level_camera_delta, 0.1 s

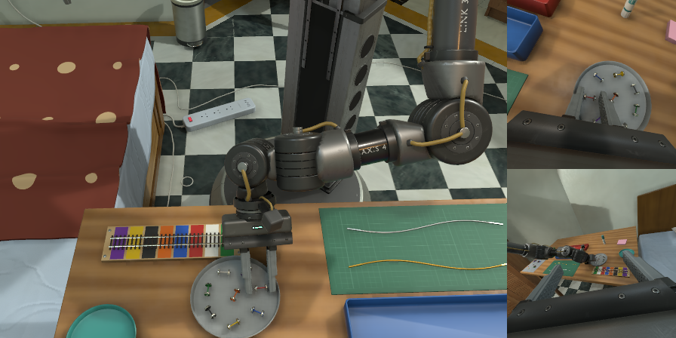R -246 395 728, 44 21 -87, -90 11 -42, 110. L 14 733 365, 7 76 -64, -99 0 -10, 28. Camera 1514, 0 76 64, 100 0 0

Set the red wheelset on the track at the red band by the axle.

R500500500 L500500500500500500498
